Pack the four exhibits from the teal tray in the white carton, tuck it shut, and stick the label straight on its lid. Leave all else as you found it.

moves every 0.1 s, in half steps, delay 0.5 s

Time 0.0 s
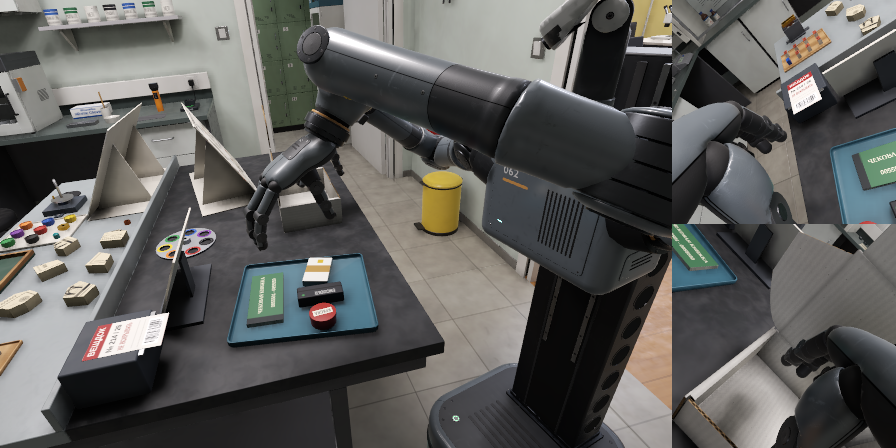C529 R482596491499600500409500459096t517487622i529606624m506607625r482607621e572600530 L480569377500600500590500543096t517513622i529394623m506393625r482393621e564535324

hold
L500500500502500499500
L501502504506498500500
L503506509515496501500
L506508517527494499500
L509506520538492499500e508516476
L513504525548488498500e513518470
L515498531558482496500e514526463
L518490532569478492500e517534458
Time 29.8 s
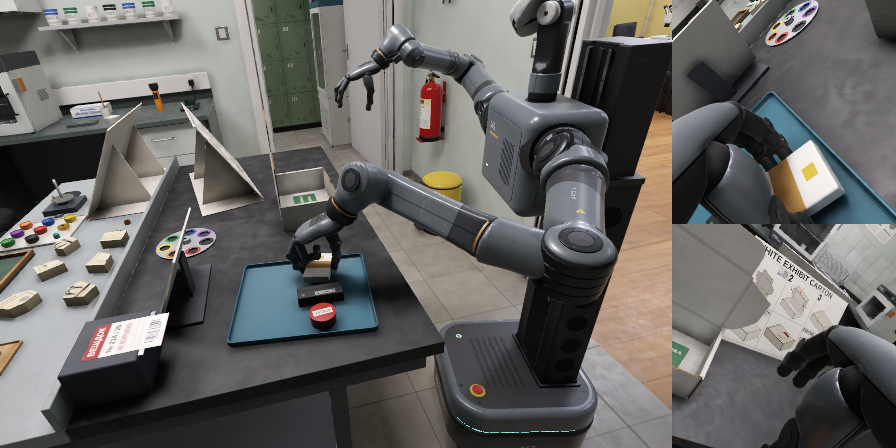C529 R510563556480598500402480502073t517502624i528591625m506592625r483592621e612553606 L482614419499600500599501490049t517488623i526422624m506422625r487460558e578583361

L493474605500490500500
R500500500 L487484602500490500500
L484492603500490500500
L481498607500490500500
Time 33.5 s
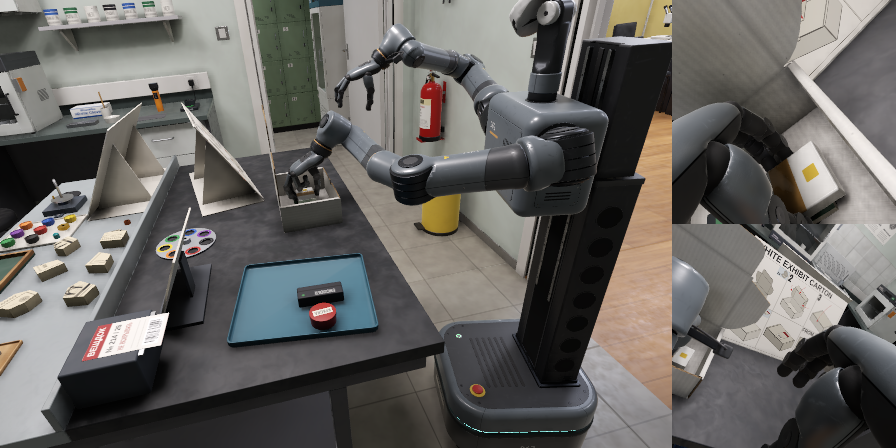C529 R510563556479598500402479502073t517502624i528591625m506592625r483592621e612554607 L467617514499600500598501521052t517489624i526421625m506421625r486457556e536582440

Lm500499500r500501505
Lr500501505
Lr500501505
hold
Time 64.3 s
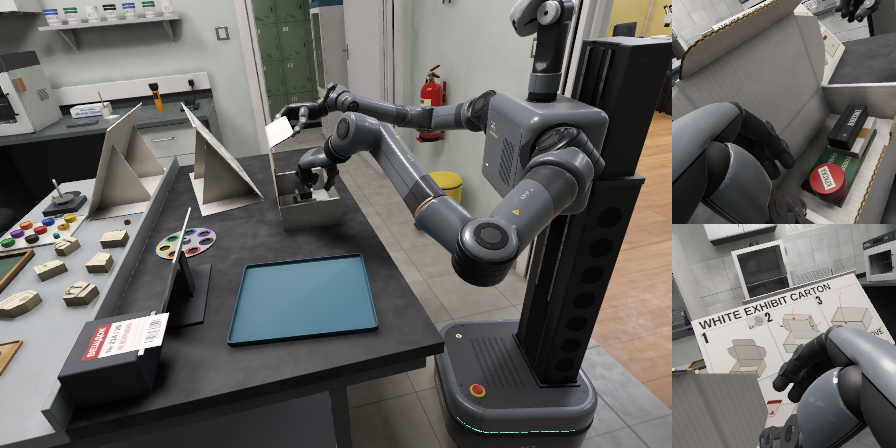C529 R451578550461553425408482535034t516521624i526572625m506572624r485572621e575591597 L483594473493593535591521465031t517476623i526429625m506428624r487460566e557592378

L496476470522472501500
L494478470522472501500
L493480469523472498500
L491480467523472498500
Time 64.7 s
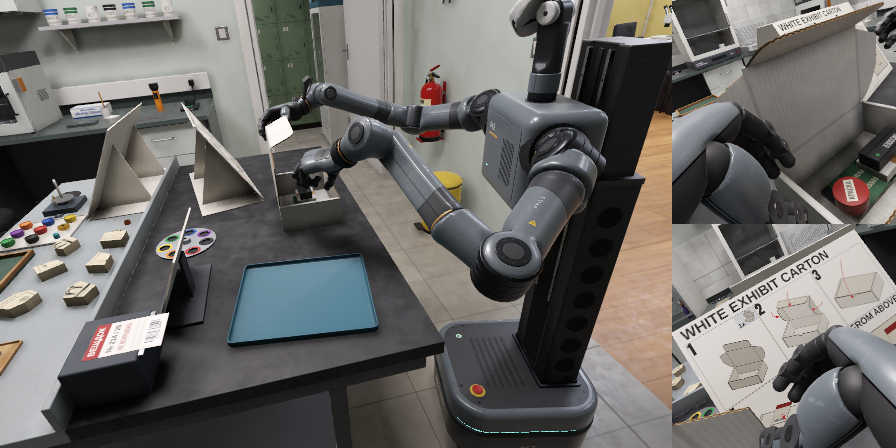C529 R441577549469547417406500535034t516521624i526572625m506572624r485572621e563589590 L482589466484586549597524489033t517478624i526428625m506428624r487460567e563596374

R501500497 L491480469523472500500
L486484473523470500500
R500500500499500498500 L483488476523470498500
L477490478523472498500
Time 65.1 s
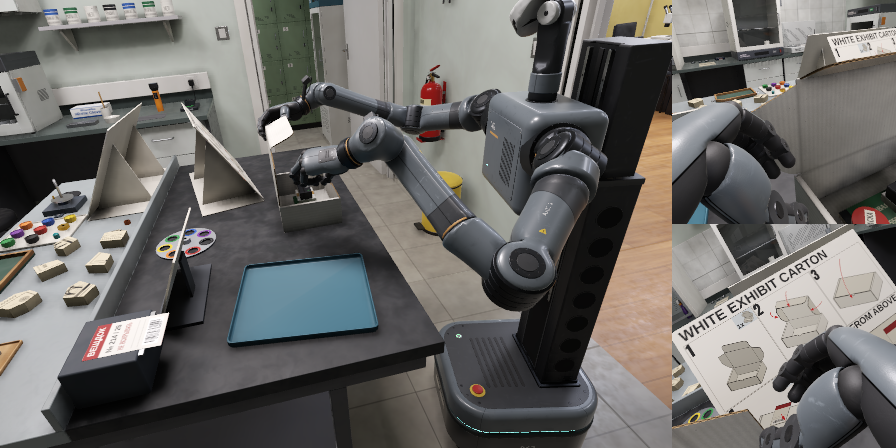C529 R441577550469547417406499535034t516521624i526572625m506572624r485572621e564589590 L481584459473577558596523514034t517479624i526428625m506428624r487460567e567600373

L474494482523472500500
L471496485522472501500
L467500486521472499500e485514524
L466500489523472498500e482512526
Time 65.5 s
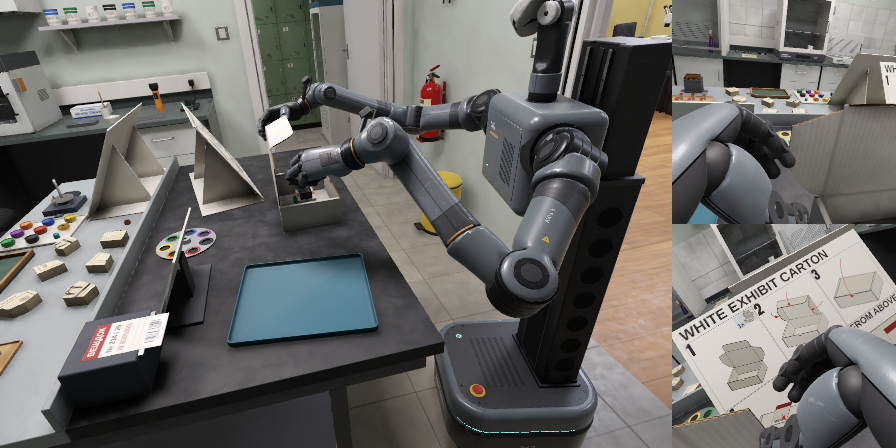C529 R441577549469547417406500535034t516521624i526572625m506572624r485572621e563589590 L477580453460566564591517539034t517479624i526428625m506428624r487460567e568604374

L464500489523470500500e481514530
L474498492517478500500
L488500496508490499500
hold
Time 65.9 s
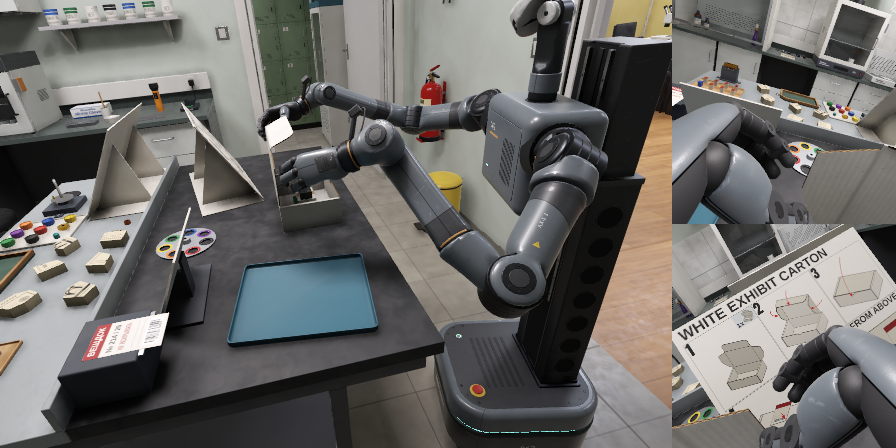C529 R441577549469547417406500535034t516521624i526572625m506572624r485572621e563589590 L470578450447555564580508559034t517479624i526428625m506428624r487460567e566608379

hold
hold
hold
hold
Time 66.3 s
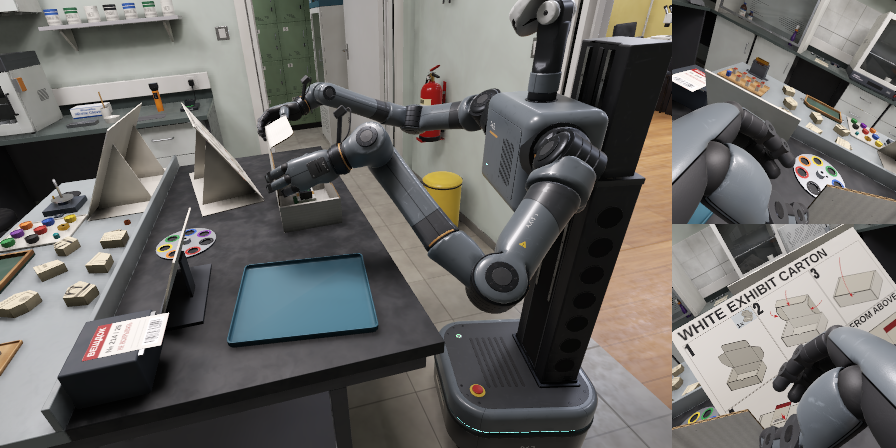C529 R441577549469547417406500535034t516521624i526572625m506572624r485572621e563589590 L464578448438547562570500571034t517479624i526428625m506428624r487460567e563611384

R501498497
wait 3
R502500482t501506500i499494500m500495500r500495500 L489498517t500494500i500505500m500505500
R504500463 L478498533
R503502454m500495500 L481500536t500498500i500502500m500502500
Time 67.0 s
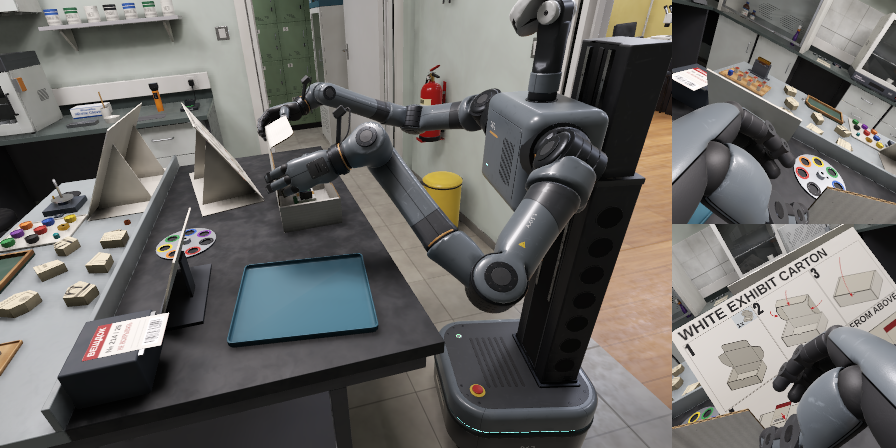C529 R441577549469547417406500535034t516521624i526572625m506572624r485572621e563589590 L464578448437547562570500571034t517479624i526428625m506428624r487460567e563611384

R504500456t500504499i500498499m500499500r500498500 L488502532t500495499i500503499m500502499r500500499
R503498473t500501500m500499500 L494500530t500499500i500501500m500501500r500500501
R501498491 L496498529t500496499i500503499m500502499r500500499
Rt500499500i500501500 L498500520t501492498i500504499m500504499r500500497
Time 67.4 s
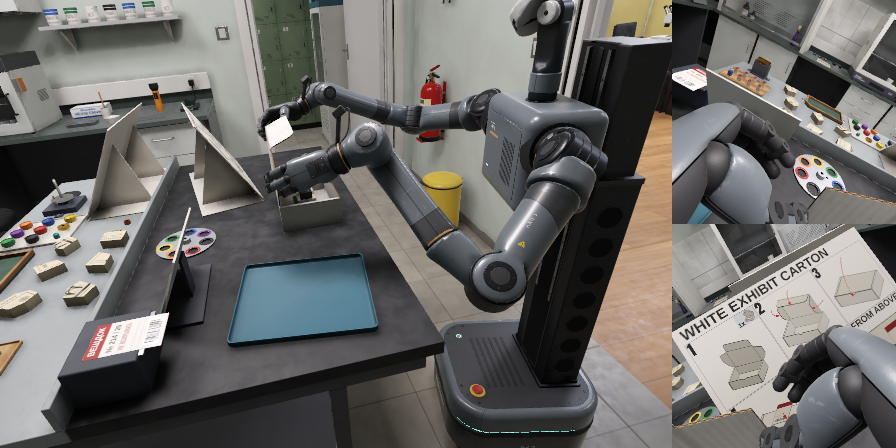C529 R441577546469547417406500535029t517524624i526569625m506570624r485570621e563589589 L463577450437547562570500571029t517476624i526430625m506430625r487460567e560610386

Ri500501501 Lt500501500i500500501m500500501r500499500
Li500498501m500499501r500500501
Rt500503500i500499500m500498500r500497500 Lt500502502i500500501m500501501
Rt500505500i499494500m500495500r500494500 Lt500498501i499506500m500505500
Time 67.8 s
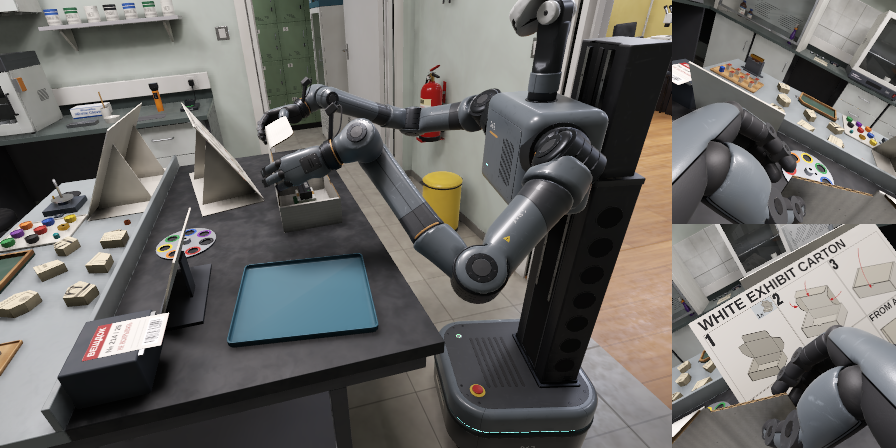C529 R442577539469547417406500535021t517528624i525566624m506567624r486567621e562590588 L460577457437547562570500571022t517472623i525433624m506433624r487460567e556610391

Lt500495500
Rt500504500i500495500m500495500r501494500 Lt500494500i499506500m500505500
Rt500504500i499494500m500495500r501494500 Lt500495500i499506500m500505500
Rt500504500i499494500m500495500r500497500 Lt500495500i499506500m500505500
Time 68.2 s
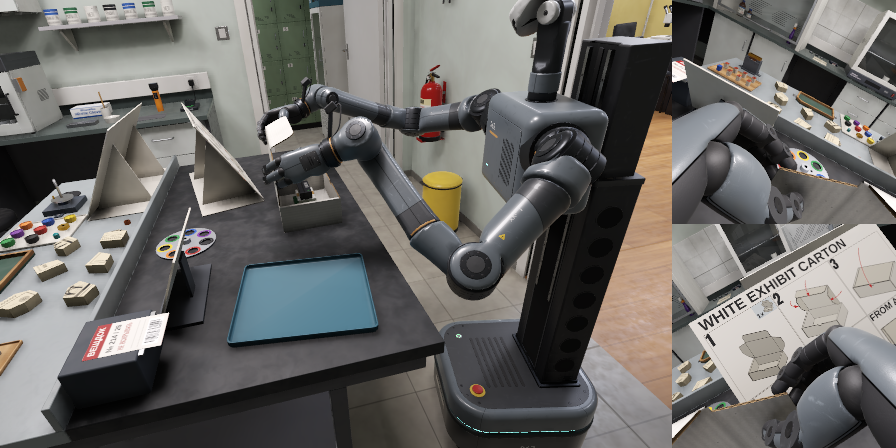C529 R442577539469547417406500535022t517528623i525567625m506567624r486567621e562590588 L460578459437547562570500571021t517471623i525434625m506434625r487460566e556610392

Rt500504500i499494500m500495500r500501499 Lt500499500i499507500m500506500
Rt500504500i499494500m500500499 Lt500495498i500503498m500502498
Rt500501499i500498499m500499499r500499500 Lt501487496i500505497m500505497r500500498
Rt501507497i500496497m500496498r500499500 Lt503478492i499507496m500507496r500500497
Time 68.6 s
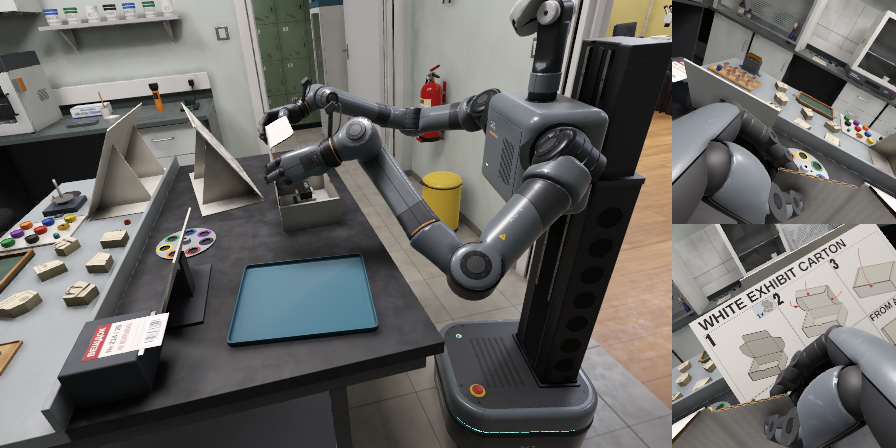C529 R442577539469547417406500535011t517533624i525561625m506561625r486560621e562590588 L460578459437547562570500571009t517466624i525441625m506440625r487460566e556610392

Rt502515494i499492496m500493498 Lt503479492m500509495
Rt502519493i499490496r500497499 Li499508497m500511495r500500497
Rm500494497 Lr500500497
R501500502500502500500m500494497 L499498498500500500500
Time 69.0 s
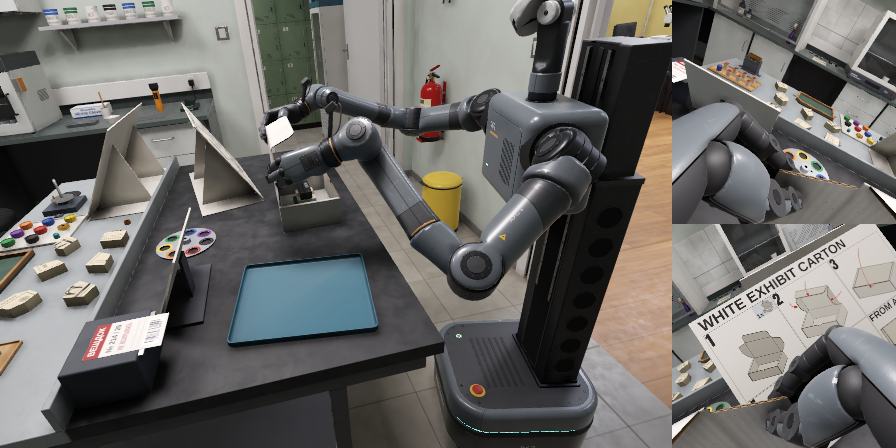C529 R442577539469547417406500535003t517536624i524554626m506559625r486560621e562590588 L460578459437547562570500571003t516465624i524447624m506443625r487460566e556610392

Ri499490496m500493497 Lr500500497
hold
hold
R507500502500516500500 L507500502500484500500r500499498
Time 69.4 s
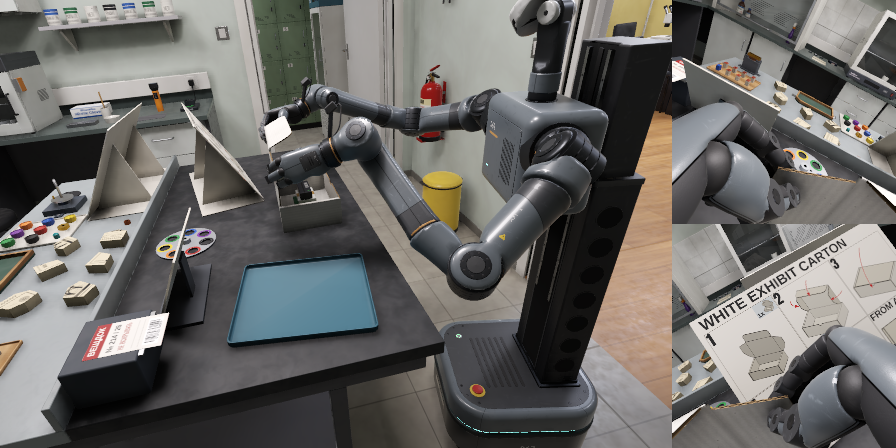C529 R442577539469547417406500535000t517539622i524553624m506557625r486558621e562590588 L460578459438547562570500571000t516462623i524447624m506443624r487460563e556610392

R515502501500532500500 L515500505500468500500
R522502501500536500500 L519500510500462500500e477496536
R521502499500536500500 L517500511500462500500r500499499e474492539
R520502497500538500500 L517500513500462500500e474492545
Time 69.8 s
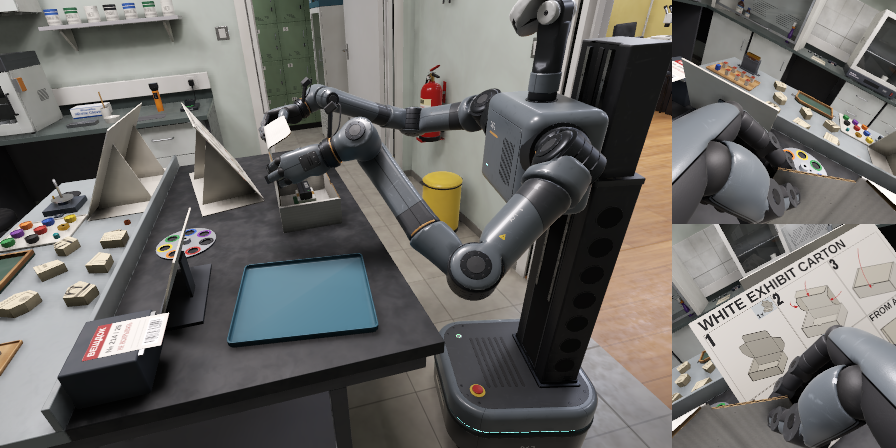C529 R442577539469547417407500536000t517539623i524553624m506557624r487557620e562590588 L460578459438547562571500571000t516462623i524448624m506444624r487460559e556610392

R521502495500538500500 L521500516500464500500e473490550
R524500491499534498500 L522500520500468500500
R526500489499528498500e497510492 L521500522499472498500
R526500484500520500500e499506496 L520498527499480498500
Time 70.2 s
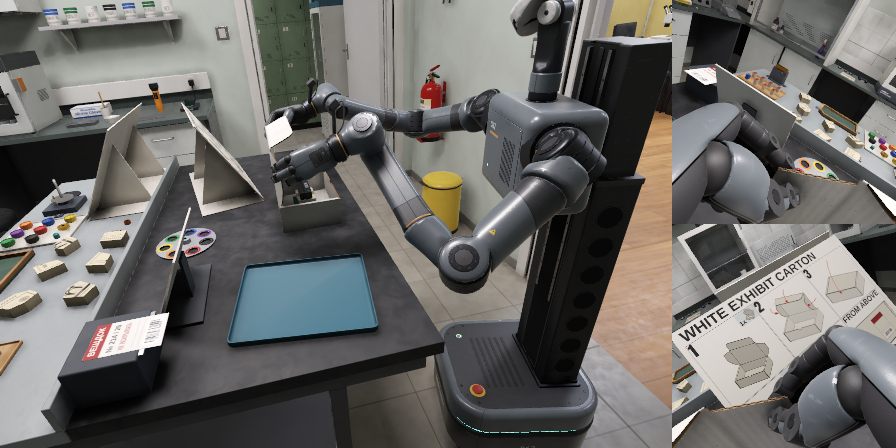C529 R445577539449547428418500557000t516539623i524552624m506557625r487557621e566594590 L462578460424547545551500586000t516462623i524448624m506443625r487458557e551609399

R529500479500512500500 L517498530500488500500
R527500474 L514500533
R523498470 L511498536
R519498464498500501500 L506498536502498499500e494500538
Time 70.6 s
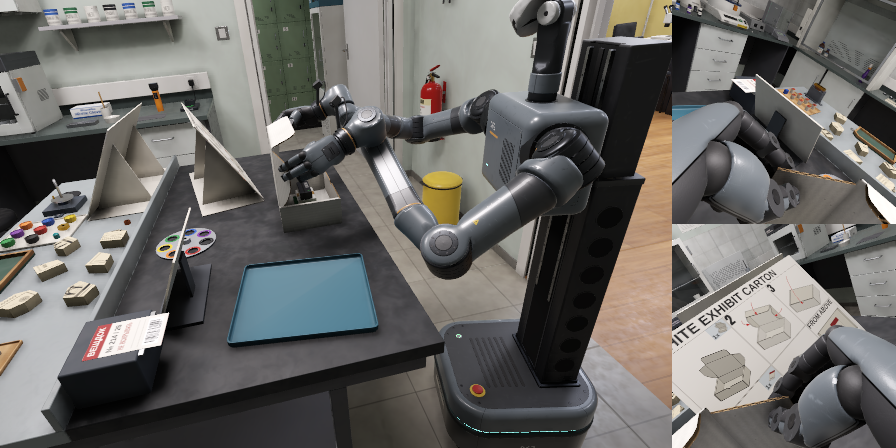C529 R449577539433547443435500576000t516539623i524552624m506558625r486558621e566598589 L466578463415547525528500596000t516461623i524448624m506443625r487458557e546607409

R516500460498502501500 L500500536500496500500e498506549
R511500464500504500500 L496500536500496500500t503482493i499510496m500505498r500499499e500506549
R508500469500504500500t502516493i499487494m500498499 L496502531500496500500e500502542
R512506479499502503500t502517493i499488495 L504506524501498502500e506510528
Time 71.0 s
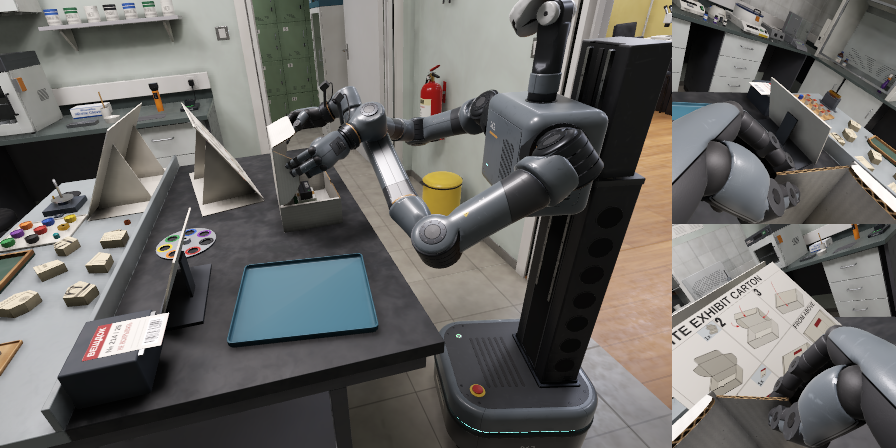C529 R455577535429547448440500580000t517540622i524554624m506555624r487555620e566600588 L470578469414547519522500598000t517461623i524447624m506446623r487458557e544606416

R518510490498498505500 L514510516501502504500e512520511
R526516495496496506500 L522516513503506508500
R530520500494496506500 L527522516501506510500
R532526499494496508500 L529528515501506510500e525538498
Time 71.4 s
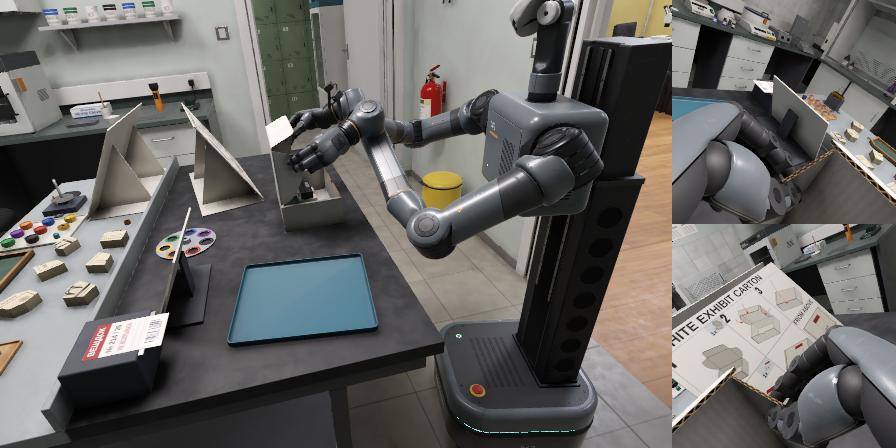C529 R457577529426546451444500583000t518539623i524556625m506554623r487556620e564601585 L469577475413546514516500599000t518462623i524445625m506447623r486457556e544607426

R532532499493494509500 L531532515501506510500t501482493i499511496e532546501
R530536500493494509500 L530538513501504510500
R528540501493496509500 L527540511502504512500
R525542498493496509500e548530509 L524544508502504512500e535540490
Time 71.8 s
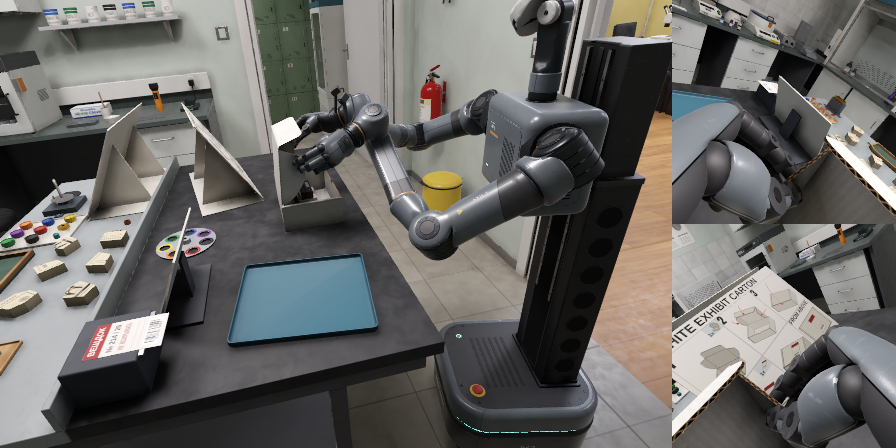C529 R462579529423541451446500584000t518539623i524556625m506554623r487556620e569605587 L474580476410541514515500599000t518461623i524444625m506446624r486457556e547612426

R520544497493496509500e546528505 L520546508501504510500t501483493i499513495m500507496e541544496
R516544497494496508500e542528500 L516546509503504508500
R511538496494496506500e535524498 L511540507502504506500
R504524494497496503500 L504528505501504504500
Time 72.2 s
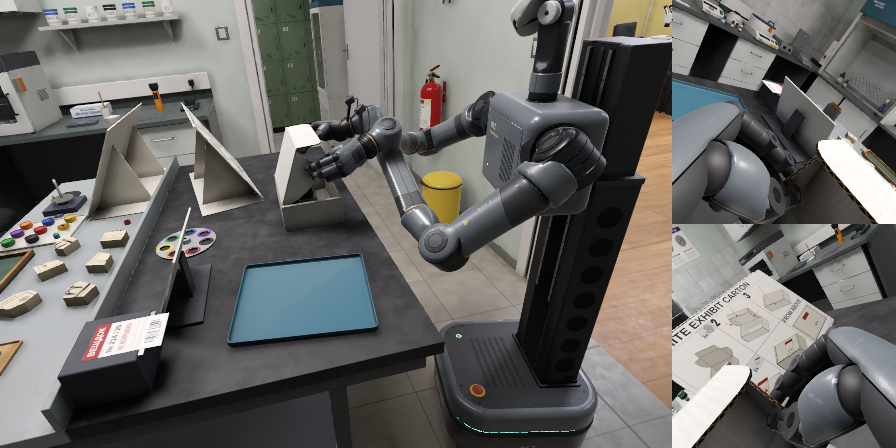C529 R469586531420531448446500584000t518539623i524556625m506555623r487556620e579612590 L481586478406531514515500599000t518461623i524444625m506445624r486457556e553620425

hold
hold
hold
Rt501509497i499493498m500499500
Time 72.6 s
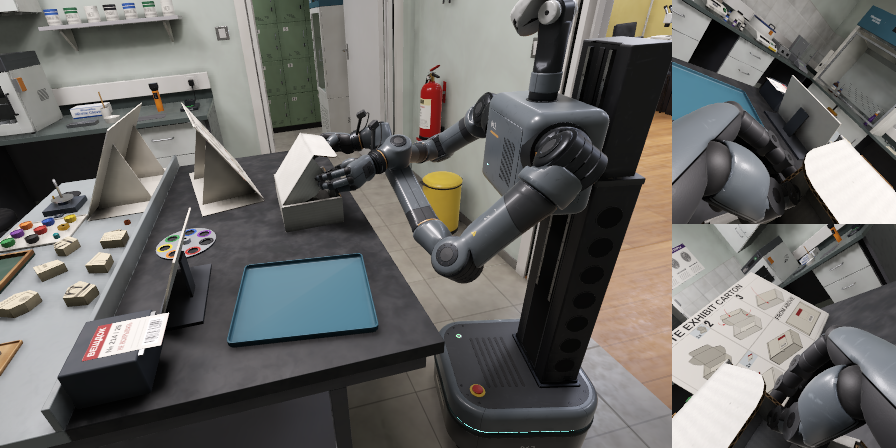C529 R473593532418523447446500584000t517539623i524556625m506555623r487556620e588618590 L486593479404522515515500599000t517461623i524444625m506445624r486457556e559627424

Rt500501500i500499500m500499500
Rt500499500i500501500m500501500r500501500
Rt500499500i500501500m500502500r500502500
Rt500499500i500502500m500503500r500503500
R497502497t500498500i500502500m500503500r500504500
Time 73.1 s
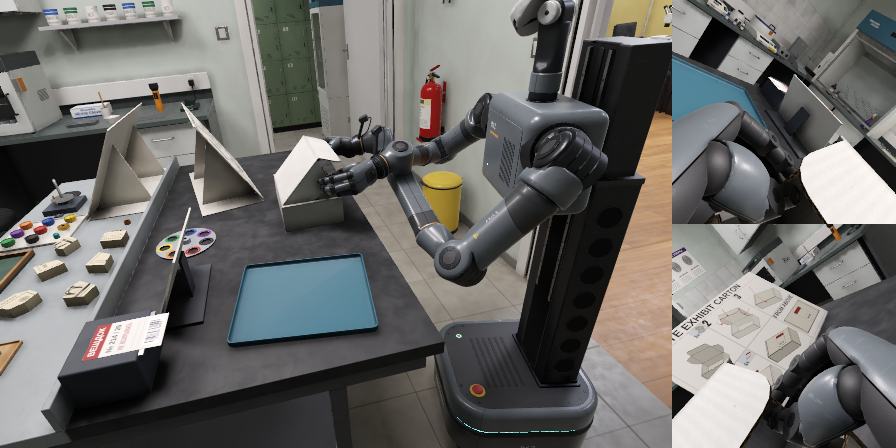C529 R474594532418522447445500584000t517539623i524556625m506555624r487556620e589618590 L486594479403521515516500599000t517461623i524444625m506445624r486457556e560627423

Rt500493500i501506499m500506500r499506501
Ri501506499m500506501
Ri501505499r500504501
R498500501i500503499m500503500 L495506504
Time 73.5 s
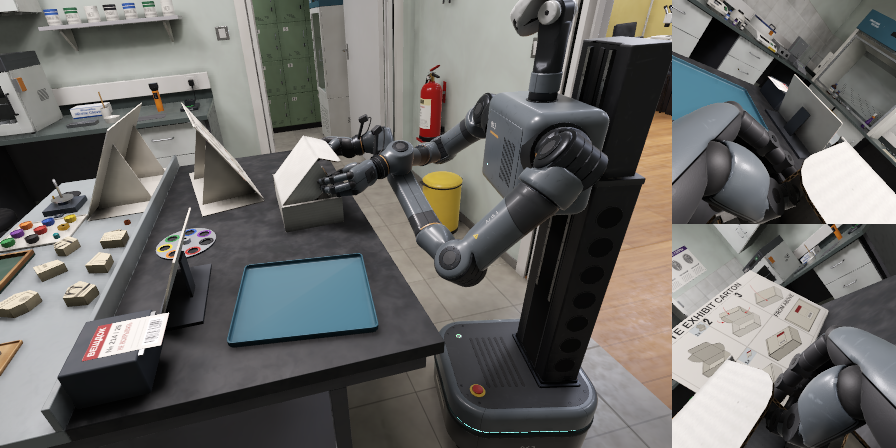C529 R473595532419522446445500583004t517537623i525559626m506557624r486557620e589618590 L486594479403521515516500599000t517461623i524444625m506445624r486457556e560627423

R513498506t500499500i500501499m500502500
R538494518
R552490528502498499500t500493500i501505500m500507500r499507500
R549486531506496498500t500487500i501510500m500512499r499512500e554470538 L497504503
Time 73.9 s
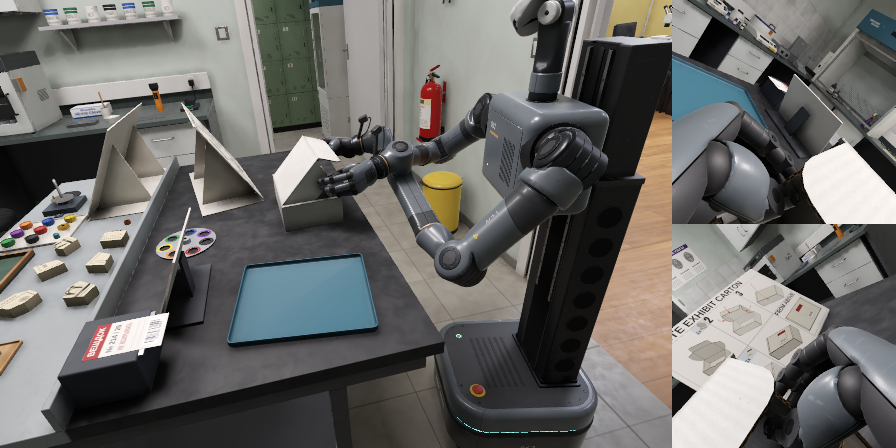C529 R473595531419522446444500583017t517530623i525566625m506563625r486563621e589618590 L486594479404521515516500599000t516461623i524445625m506445624r486457556e560627423

R531482534511490494500t500483500i501514501m500515500r499511500
R513476536518484490500t500482500i501515501m500516500r499515500
R505470537523480488500t500484500i501514500m500515500r498517500
R501466538525478487500i501509500m500510500 L496504501
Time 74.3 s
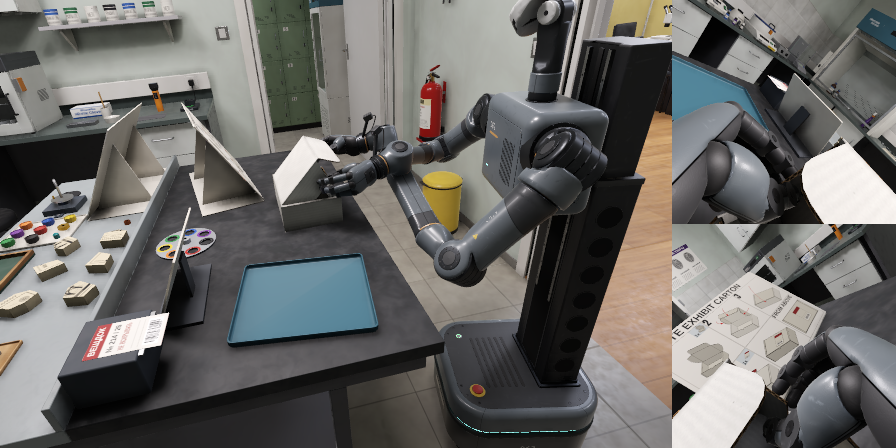C529 R480593535420523445444500583022t517528623i525568624m506567625r486566621e596617593 L486595479404521516516500599000t516461623i524445625m506445624r486457556e560627423

R499466534525478487500
R499466528525480487500t500498500
R498468518525480487500e512382515
R494470506525478487500e506378504
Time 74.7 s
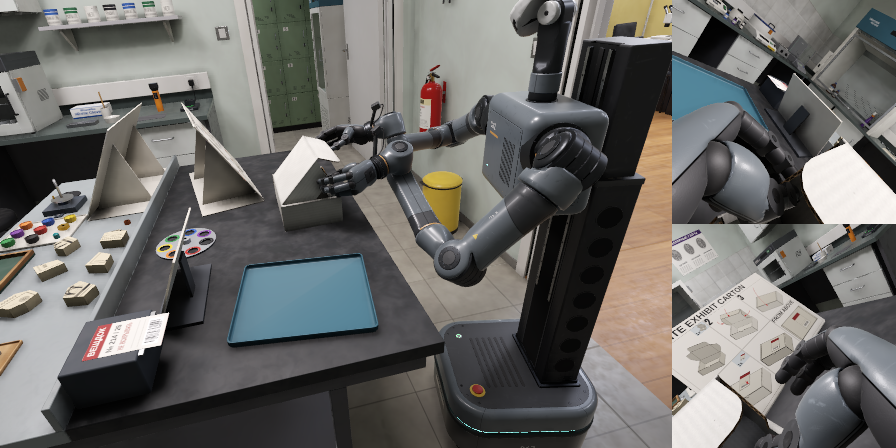C529 R485588542428535441435494576062t517508624i527586625m506587624r484584621e604602604 L486595479404521516516500599000t516461623i524445625m506445624r486457556e560627423

R493472492523480488500e495380491 L498504501
R492474484521484488500e487408488
R491474480522484490500e471462491
R490474472522482490500e453512498
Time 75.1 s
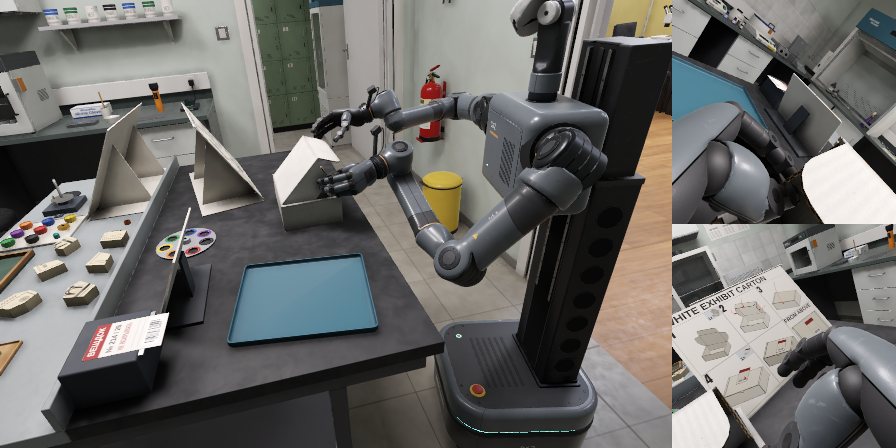C529 R485581548442553438422487562072t517502623i528591625m506591624r483591621e608577609 L485595479404521516516500599000t516461623i524445625m506445624r486457556e560627423

R489474464523480488500 Lt504482493i499512495
R489474457525478487500
R490474455525478487500
R490474455526478489500
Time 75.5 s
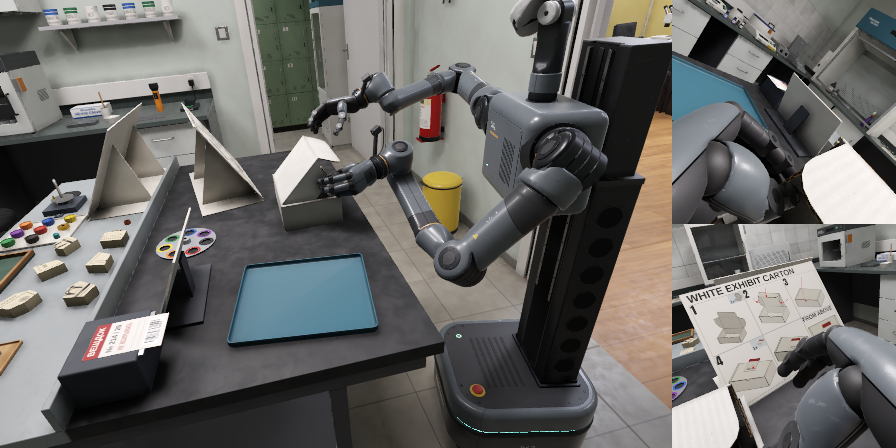C529 R484576545456568442413485548072t517502623i528591625m506591624r483591621e605559608 L486595479404521516516500599000t516461623i524445625m506445624r486457556e560627423

R488478455526478489500
R488482453525478487500
R488488453525478487500
R490494453526478489500
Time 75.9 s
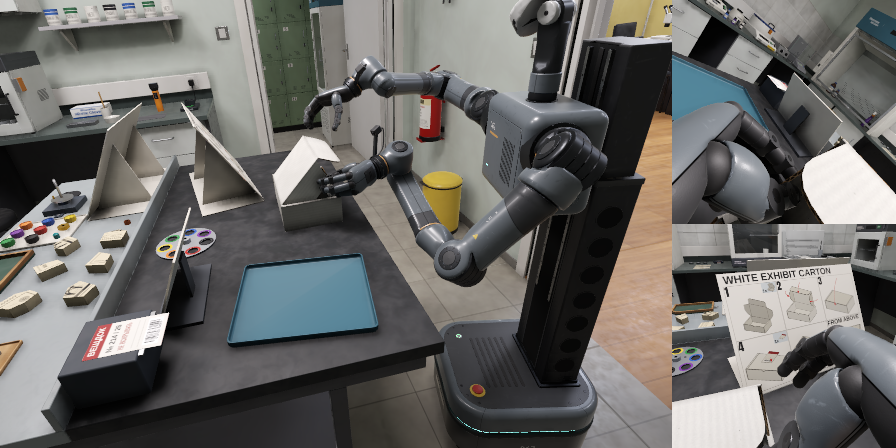C529 R483571537472581449406487531072t517502623i528591625m506591624r483591621e589566606 L486595479404522516516500599000t517461623i524445624m506445624r486457556e560627423

R490498455526480489500
R488502455526480489500
R487506452523480488500
R489510451523478488500
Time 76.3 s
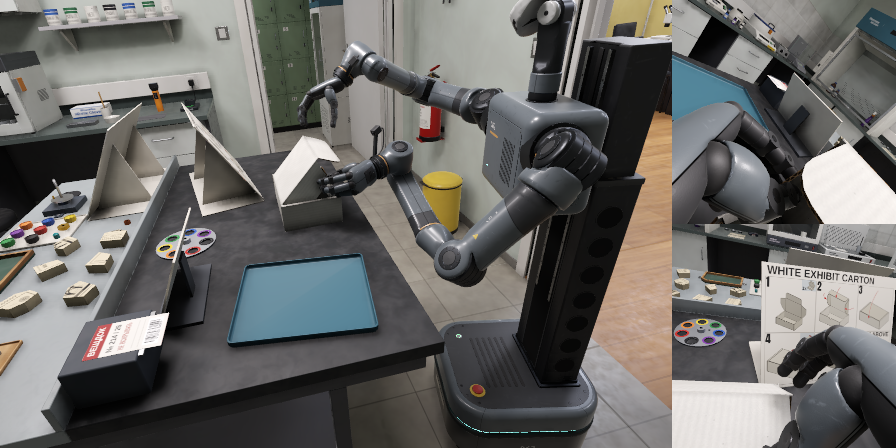C529 R481567527488592463401492512072t517502623i528591625m506591624r483591621e572567598 L486595479404522516516500599000t517461623i524445624m506445624r486457556e560627423

R488510449526478489500
R488510449526478489500
R490510453523480488500
R494506470514488493500
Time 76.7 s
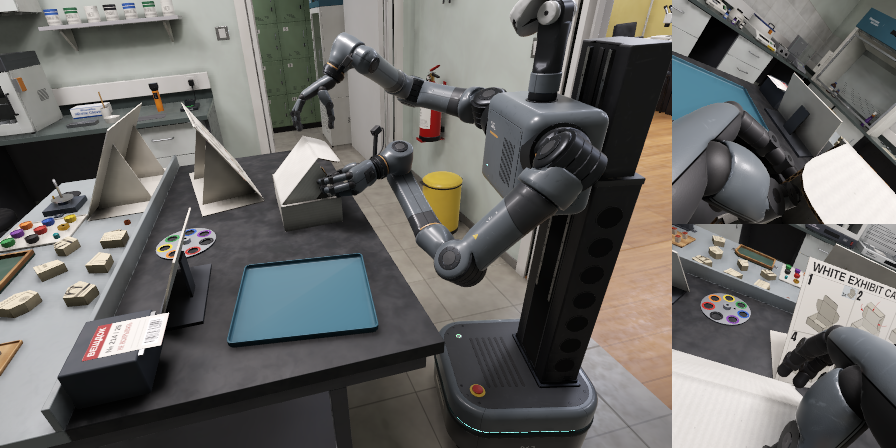C529 R479568517502598480400501496072t517502623i528591625m506591624r483591621e558564587 L486595479404522516516500599000t517461623i524445624m506445624r486457556e560627423

R499502490
hold
hold
R498500501500500500500
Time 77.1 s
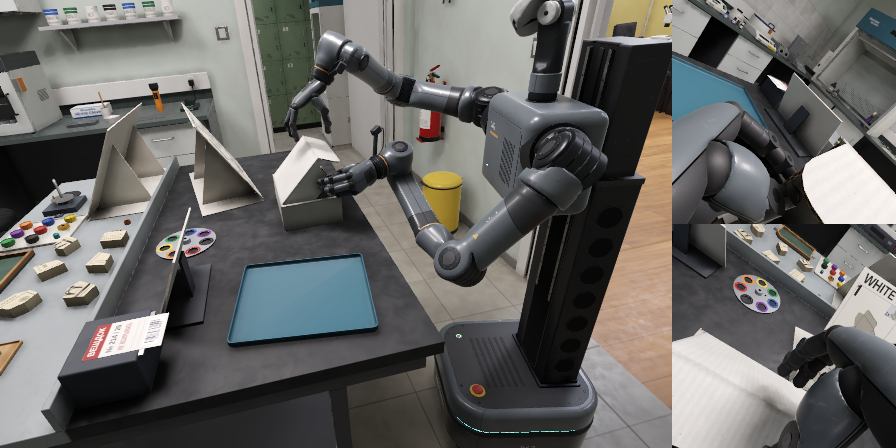C529 R477571507513599501403513481072t517502623i528591625m506591624r483591621e548560574 L486595479404522516516500599000t517461623i524445624m506445624r486457556e560627423

hold
R501510502500498500500
R504528505499498503500e511508519
R503538509499498504500e512516523
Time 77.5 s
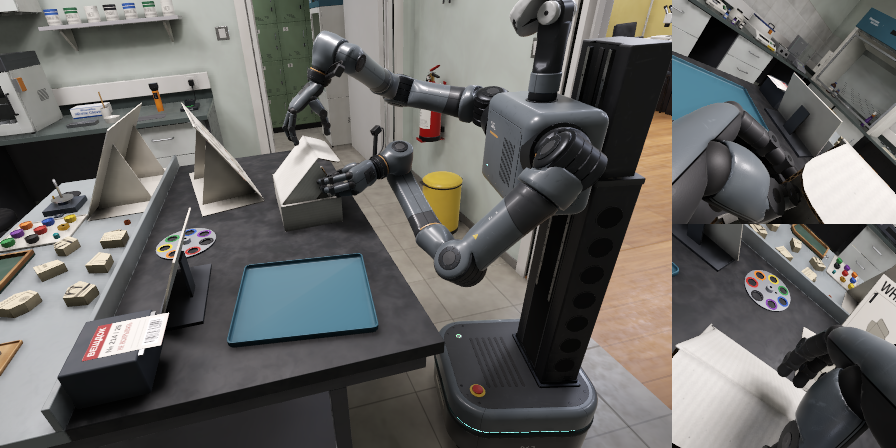C529 R477571506513599503403514479072t517502623i528591625m506591624r483591621e547560573 L485595479404522516516500599000t517461623i524445624m506446624r486457556e560627423

R501538510499496504500e512522523
R502534506e511520519
R501526504498500501500e506514511
R500518500e505506507 Lt501490497i499507498m500503499
